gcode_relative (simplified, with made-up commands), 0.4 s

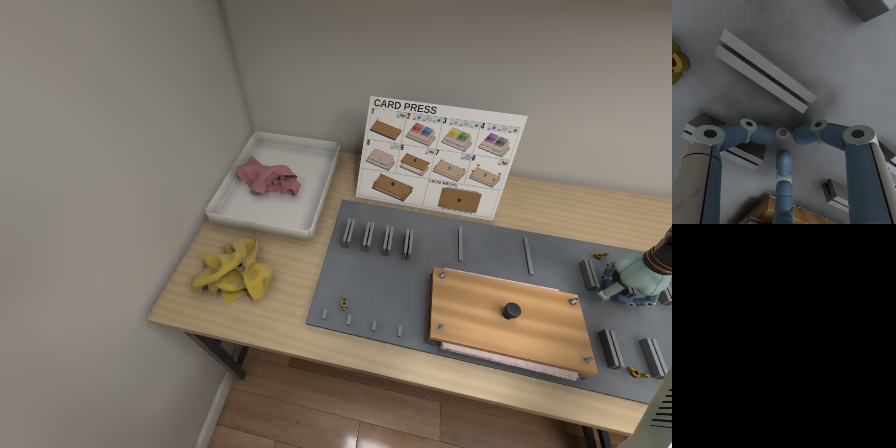R 528 -353 19, -1 0 -100, -100 -9 1, 23, tips 0 -20 133, 17 10 132, -17 10 133. Base. Camera 44 227 738, 60 14 -79, 23 -97 0

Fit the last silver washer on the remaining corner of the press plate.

G91 G1 X0.0 Y-0.1 Z-8.3 A0.0 B0.0 C0.0 S23.2
